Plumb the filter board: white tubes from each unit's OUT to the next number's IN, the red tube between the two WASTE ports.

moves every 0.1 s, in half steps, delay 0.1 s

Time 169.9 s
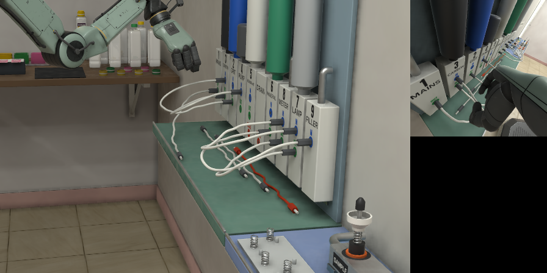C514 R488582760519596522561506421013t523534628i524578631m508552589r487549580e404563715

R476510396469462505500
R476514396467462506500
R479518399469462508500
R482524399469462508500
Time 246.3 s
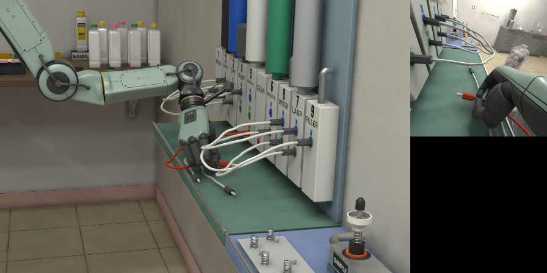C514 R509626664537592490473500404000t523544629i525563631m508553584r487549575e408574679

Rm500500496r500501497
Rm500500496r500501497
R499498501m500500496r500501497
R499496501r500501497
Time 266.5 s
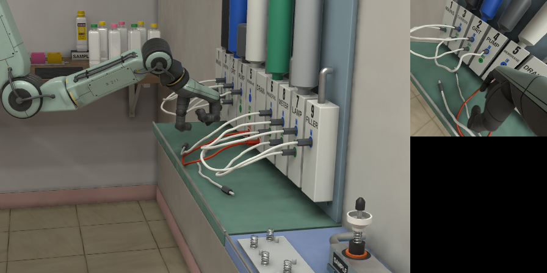C514 R497611697503598519589489544026t522525629i522588630m508553589r487548580e386584668

R462536553525544512500
R459532561522544512500
R460528565521542510500
R469526557521540510500
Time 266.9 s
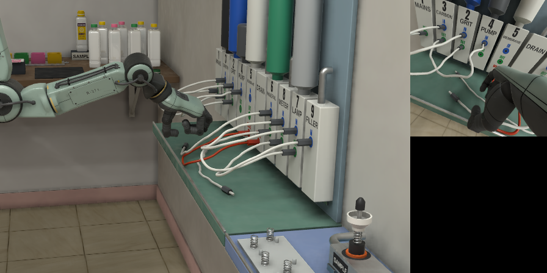C514 R488618710503594535599493510026t522525629i522588630m508553589r487548580e372586669

R478528540518536510500
R488524522513526507500
R494516508508512503500
R499508501504504502500
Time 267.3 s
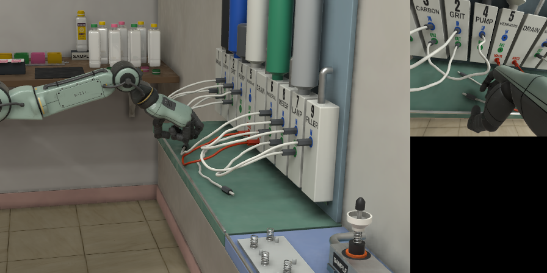C514 R484624718507589545599500486026t522525629i522588630m508553589r487548580e368587669

hold
hold
hold
R500508500
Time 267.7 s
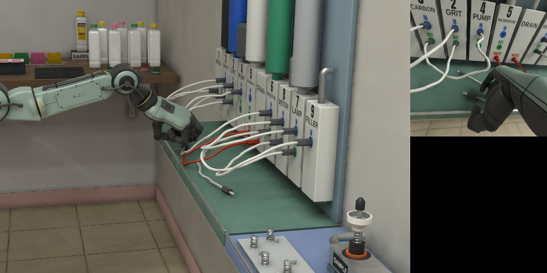C514 R484624718507589545599500485026t522525629i522588630m508553589r487548580e367587669

R499518501500502500500
R499526501
R497528500
R497522500
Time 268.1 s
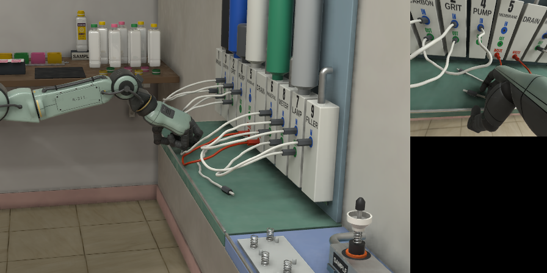C514 R484629718507589545599500485026t522525629i522588630m508553589r487548580e367587669

R500514500
R500506500
hold
hold
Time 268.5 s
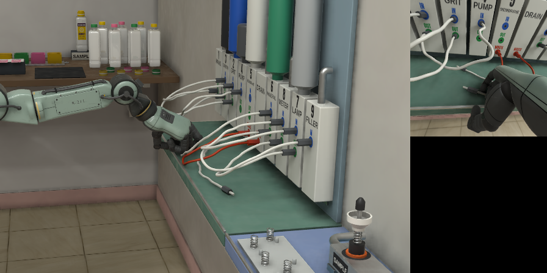C514 R484631718507589545599500485026t522525629i522588630m508553589r487548580e367587669

R497502500t500504500i500496500
R497504500t500505500i500495500
R497504500i501495500
Rt500499500i501495500
R499502501i501495500
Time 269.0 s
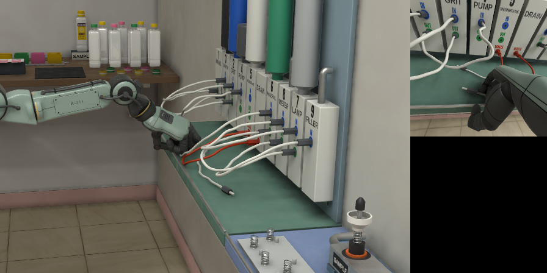C514 R483631718507589545599500485020t523528629i523582630m508553589r487548580e366587669

R497502503i500495500
R496502501i500495500
Ri501495500
R497502500500502500500i501495500
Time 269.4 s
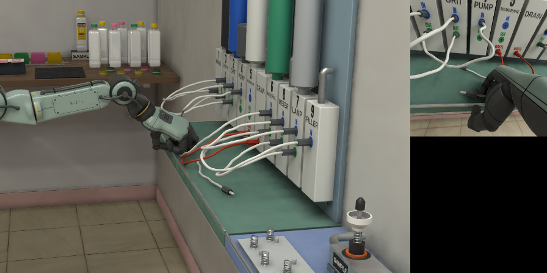C514 R482631719507589545599500485019t522526629i524575631m508553589r487548580e365587669

R496502501i501495500
R496500501500500500500i500495500
Ri500495500
R499502501i501495500
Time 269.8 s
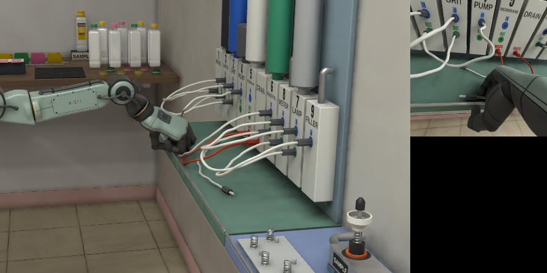C514 R482631719507589545599500484016t523526629i524570631m508553589r487548580e365587668

Ri501495500
Ri501495500
Ri500495499
Ri501494499
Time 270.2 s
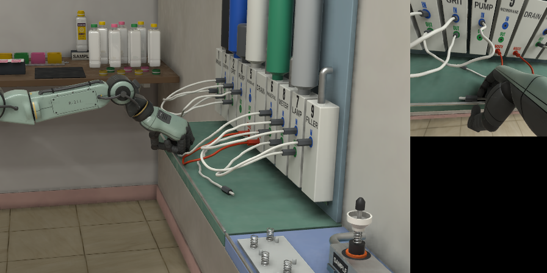C514 R482631719507589545599500484013t523526629i525565631m508553589r487548580e365587668

Rt500502500i500498499
R497500500t500504499i501496498m500500498r500500498
R496498498t500505499i500496497m500500496r500500497
R494496500t500504499i501495497r500500496
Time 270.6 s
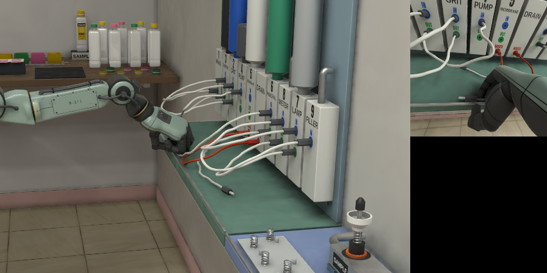C514 R482631719507589545599500484010t523529628i525564631m508553588r487548579e365587668

R494496500t500503499i501494497m500500496r500500496
R493496498t500503499i501493497m500500496r500500497
Rt500503500m500500496r500501497
Rt500505499i501494497m500500496r500500497
